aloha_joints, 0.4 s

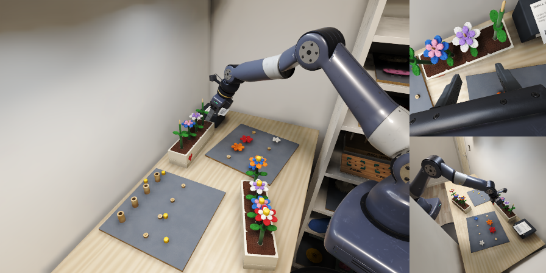R joints 4 64 48 12 44 -28, 765 -20 182, 41 12 -90, 29 -96 1, 65. Torso joints 580. Base. Camera 86 654 733, 60 -56 -57, -68 -73 -1
[0.077, 1.118, 0.846, 0.217, 0.770, -0.494, 0.59, 0.580, 0.000, 0.000, 0.000]

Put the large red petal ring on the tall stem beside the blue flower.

[0.242, 1.132, 0.967, 0.386, 0.758, -0.977, 0.59, 0.580, 0.000, 0.000, 0.000]
